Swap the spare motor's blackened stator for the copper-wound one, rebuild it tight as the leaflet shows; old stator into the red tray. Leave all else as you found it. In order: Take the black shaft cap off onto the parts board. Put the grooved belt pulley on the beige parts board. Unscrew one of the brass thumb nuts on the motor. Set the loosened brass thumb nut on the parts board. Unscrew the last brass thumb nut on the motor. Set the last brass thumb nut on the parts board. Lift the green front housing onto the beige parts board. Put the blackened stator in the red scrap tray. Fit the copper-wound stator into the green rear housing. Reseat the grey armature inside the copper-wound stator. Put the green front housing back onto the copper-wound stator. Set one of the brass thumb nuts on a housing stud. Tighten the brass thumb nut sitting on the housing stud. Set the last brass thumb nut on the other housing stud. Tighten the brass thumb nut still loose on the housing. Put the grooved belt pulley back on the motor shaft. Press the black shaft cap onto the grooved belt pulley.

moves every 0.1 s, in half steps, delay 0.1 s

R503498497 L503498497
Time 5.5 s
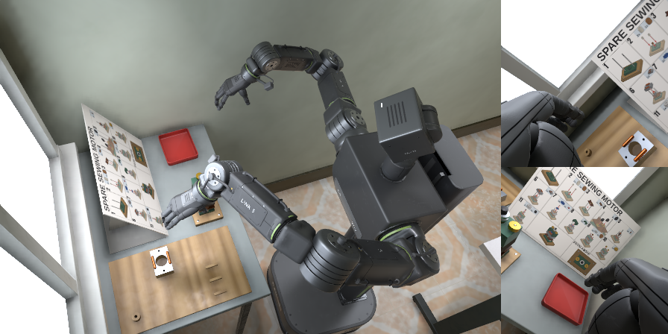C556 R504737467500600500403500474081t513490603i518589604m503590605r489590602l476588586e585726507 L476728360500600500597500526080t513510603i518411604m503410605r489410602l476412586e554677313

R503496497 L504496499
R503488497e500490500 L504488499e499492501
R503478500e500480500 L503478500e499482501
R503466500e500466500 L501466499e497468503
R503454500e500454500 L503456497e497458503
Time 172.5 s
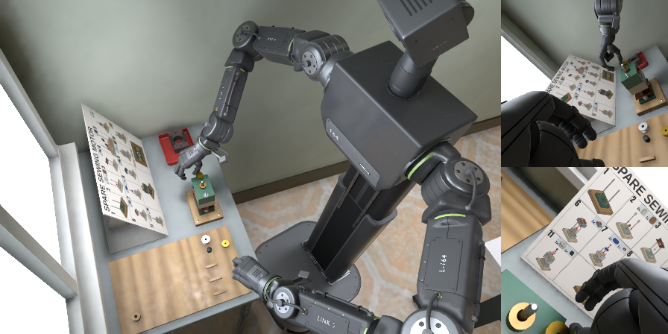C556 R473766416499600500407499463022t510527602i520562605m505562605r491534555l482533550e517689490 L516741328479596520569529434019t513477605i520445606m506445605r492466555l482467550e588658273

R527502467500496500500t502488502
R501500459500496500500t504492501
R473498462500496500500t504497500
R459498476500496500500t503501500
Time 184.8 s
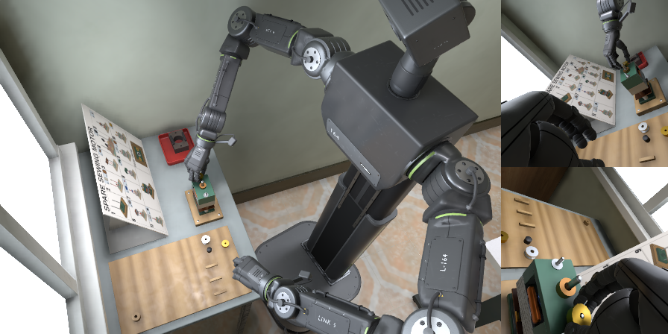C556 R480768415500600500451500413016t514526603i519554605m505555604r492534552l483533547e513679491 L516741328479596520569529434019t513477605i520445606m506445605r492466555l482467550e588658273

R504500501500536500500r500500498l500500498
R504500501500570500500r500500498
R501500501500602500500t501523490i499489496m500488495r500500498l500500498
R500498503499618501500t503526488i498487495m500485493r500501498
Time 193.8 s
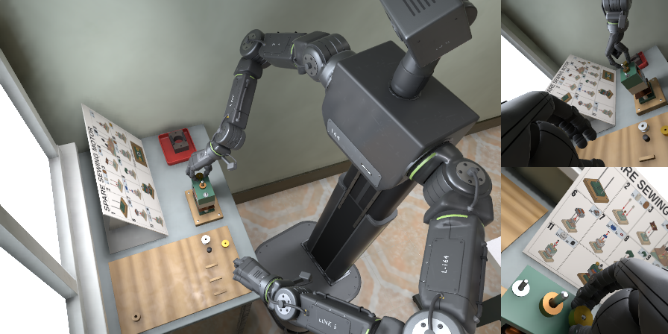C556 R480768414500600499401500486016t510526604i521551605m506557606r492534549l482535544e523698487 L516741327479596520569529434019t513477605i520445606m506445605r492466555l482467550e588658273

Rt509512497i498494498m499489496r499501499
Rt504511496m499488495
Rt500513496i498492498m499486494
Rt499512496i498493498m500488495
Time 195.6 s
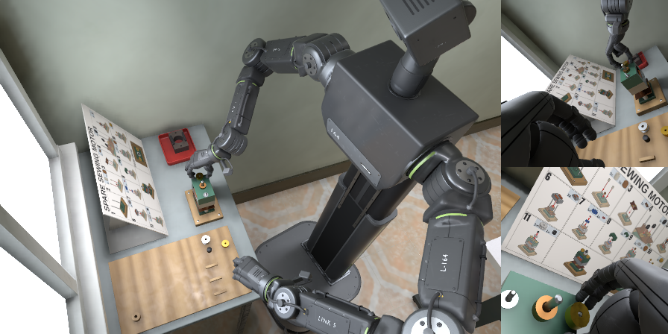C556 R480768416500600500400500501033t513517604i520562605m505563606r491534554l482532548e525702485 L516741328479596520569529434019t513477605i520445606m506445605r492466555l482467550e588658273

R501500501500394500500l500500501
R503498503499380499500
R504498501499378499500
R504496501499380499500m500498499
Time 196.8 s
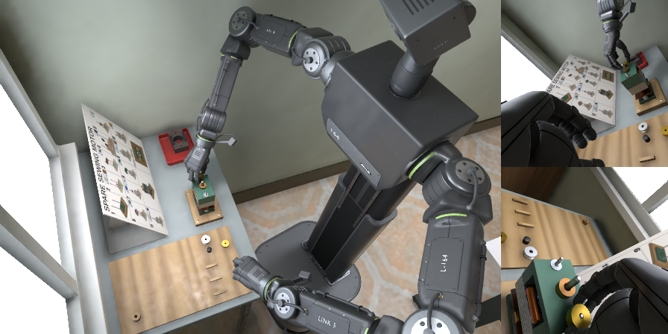C556 R480768416500600500450500413020t513524604i520556605m505557605r491534555l482532549e514679492 L516741328479596520569529434019t513477605i520445606m506445605r492466555l482467550e588658273

Rt504533484i497480493m499483492
R503498500500502500500t503524490i497485495m499488495l501500498
R504498499500528500500t503522491i497487496r500500498l500500498
R504498499500566500500r500500498e524534504
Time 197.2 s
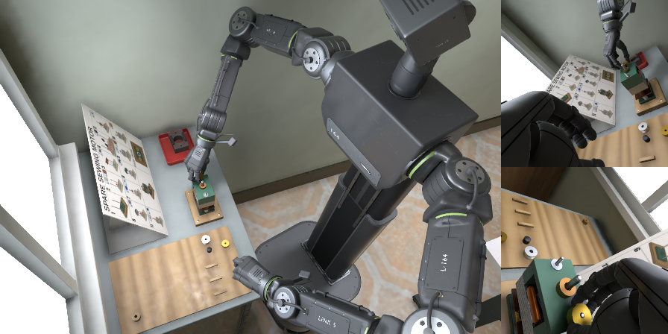C556 R480768416500600500449500414015t512527604i521554605m504555605r491534552l483533547e514679492 L516741328479596520569529434019t513477605i520445606m506445605r492466555l482467550e588658273

R503498500500600500500t504523490r500500498l500500498
R500498500500620503500t507526489i496486495m501486494r500500498
R499498501500626503500t510529486i496485494m501484493r500500498l500501498
R500498503500626503500t513531484i496483493m500482492r500501498
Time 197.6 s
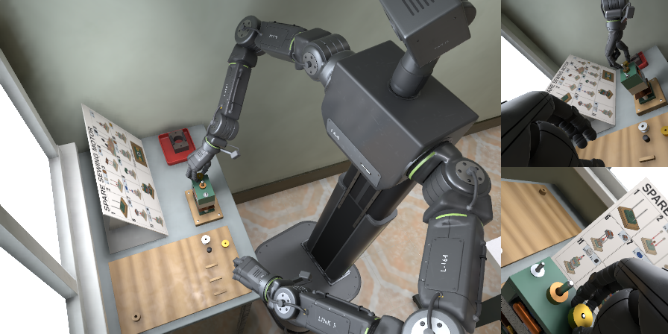C556 R480768415500600500409500459014t504528603i521553605m506556605r492534550l482533545e520691491 L516741328479596520569529434019t513477605i520445606m506445605r492466555l482467550e588658273

R501496504500600503500t516530486i497484494m498483493r500501498
R503496506501562501500t518527487i497486494m497484493l500501499
Rt520524490i495486495m499488495r500501499
Rt512519493i496487496m500490496r500501499
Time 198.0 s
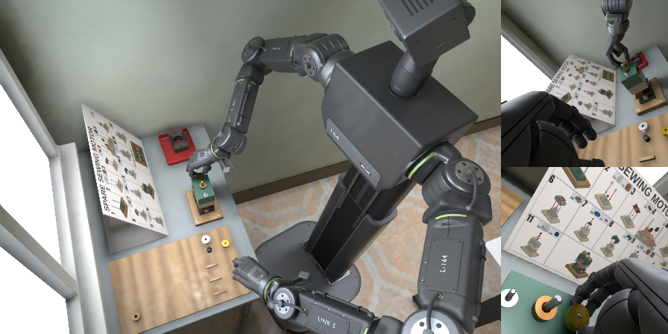C556 R479768416499600500400499500008t503531602i522553605m504551603r492535548l482535543e524701486 L516741328479596520569529434019t513477605i520445606m506445605r492466555l482467550e588658273

Rt509513497i497488497m500495499
R506498491t508508498i498489497m500500501r500501499
Rt508505499i497490497m500501501
Rt508500500i498495498m501505501r500500501l500500501
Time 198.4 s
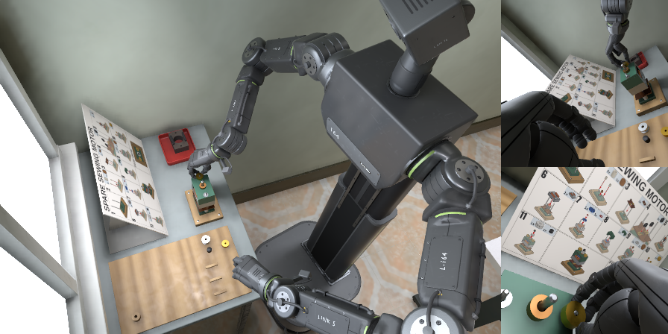C556 R480768417499600500400499503007t505532602i522555606m504547603r492536547l482535543e525702486 L516741328479596520569529434019t513477605i520445606m506445605r492466555l482467550e588658273

Rt508490502i499503499m501511502r500498505l501498505
Rt507486502i499507499m501514502r500497506l501498506
Rt509486502i499507500m500512502r500499506
Rt504491501i499505500m500506501r500500504l500500503
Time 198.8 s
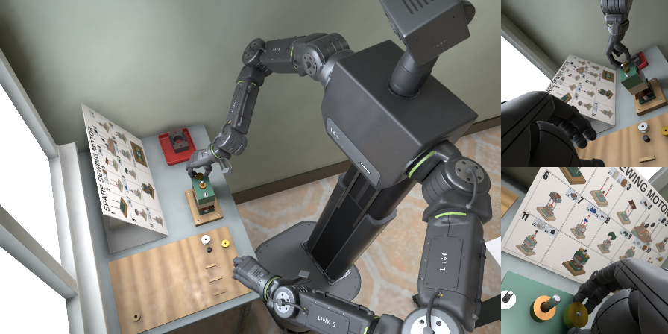C556 R480768415500600500400500502029t512519604i521561605m505561605r492533553l482533548e525702485 L516741328479596520569529434019t513477605i520445606m506445605r492466555l482467550e588658273

Rt501497500i499502500m500502500r500500502
Rr500500501l500500501
Rt499501500m500499500
hold
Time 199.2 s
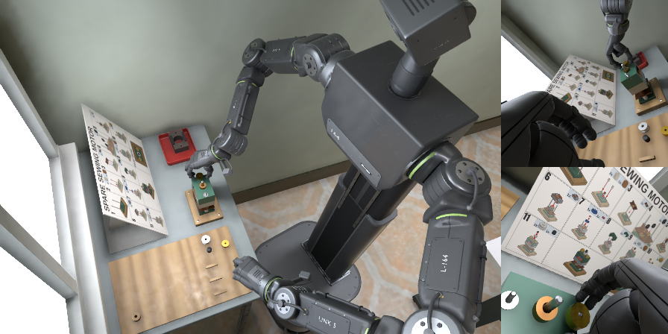C556 R480768416500600500400500502034t513516604i520563605m505563605r492534555l482533550e525702485 L516741328479596520569529434019t513477605i520445606m506445605r492466555l482467550e588658273

hold
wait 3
R500498500
hold
hold
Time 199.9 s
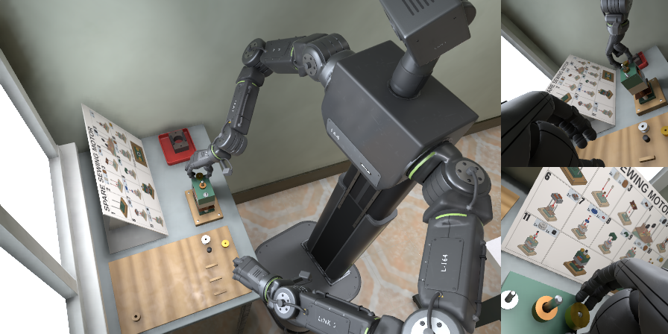C556 R480768416500600500400500502033t513517605i520563605m505562605r492534555l482533550e525702485 L516741328479596520569529434019t513477605i520445606m506445605r492466555l482467550e588658273

hold
R503484500
R503466500
R506448497
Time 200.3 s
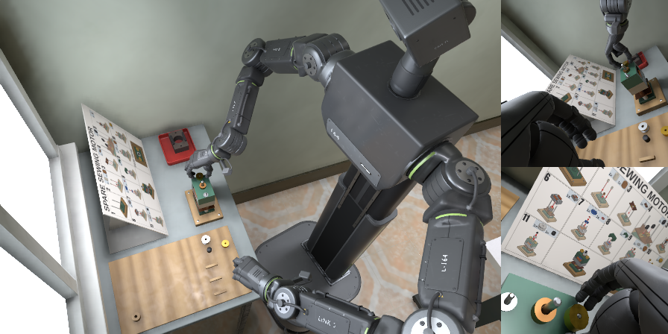C556 R480767415500600500400500502033t513517605i520563605m505562605r492534555l482533550e525702485 L516741328479596520569529434019t513477605i520445606m506445605r492466555l482467550e588658273

R508438491500498500500t500499500m500501500
R517446474500492500500
R527460459500486500500e486504486
R533478446500484500500e474506475
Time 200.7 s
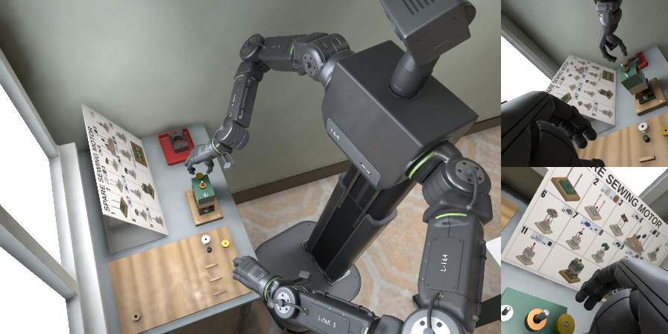C556 R482757412500600500400500499034t513516605i520563605m505563605r492534555l482533550e522699486 L516741328479596520569529434019t513477605i520445606m506445605r492466555l482467550e588658273

R538488442499482499500e432472464
R536494443499484499500e395436453
R538498447500484500500e375414436
R542506440500482500500e376414409
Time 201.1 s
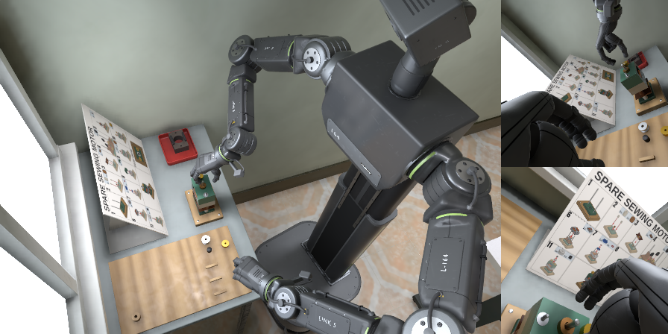C556 R487756403500600500401500490034t513516605i520563605m505563605r492534555l482533550e514696481 L516741328479596520569529434019t513477605i520445606m506445605r492466555l482467550e588658273

R550512429500476500500e389428385
R553528417501470499500e418462378
R553550412503464500500e452502383
R547576415501464499500e482534398
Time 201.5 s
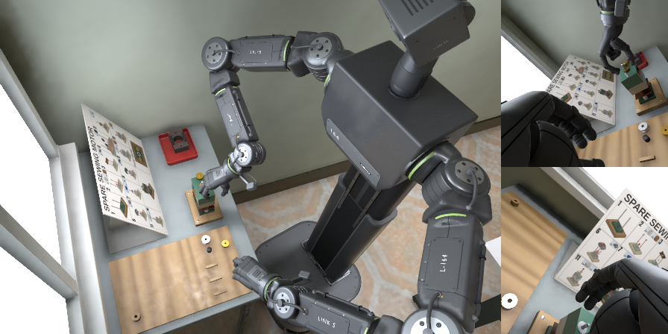C556 R494759391499600500403499476034t513516605i520563605m505563605r492534555l482533550e496685465 L516741328479596520569529434019t513477605i520445606m506445605r492466555l482467550e588658273

R540596422500464500500e501552411
R533608429499464499500e512558422
R529612436500466500500e519558426
R524608447499470499500e523554436
